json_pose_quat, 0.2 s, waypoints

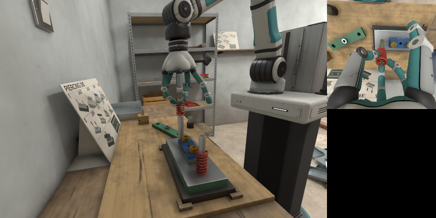R 552 34 1013, -1 0 -100, 91 42 -1, 24, tips 0 -20 145, 89 -29 145, 12 16 145, -12 16 146, -89 -29 145. Base. Camera 795 458 1112, -38 -89 -26, -91 41 -6
{"arm": {"position": [0.552, 0.034, 1.013], "rotation": [0.001, -0.541, -0.841, 0.003], "gripper": 0.024, "thumb": [0.000, -0.020, 0.145], "index": [0.089, -0.029, 0.145], "middle": [0.012, 0.016, 0.145], "ring": [-0.012, 0.016, 0.146], "little": [-0.089, -0.029, 0.145]}, "base": [0.000, 0.000, 0.000]}

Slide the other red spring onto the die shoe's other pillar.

{"arm": {"position": [0.551, 0.035, 0.990], "gripper": 0.009, "thumb": [0.000, -0.009, 0.140], "index": [0.089, -0.029, 0.146], "middle": [0.007, 0.009, 0.141], "ring": [-0.005, 0.005, 0.140], "little": [-0.090, -0.029, 0.145]}}
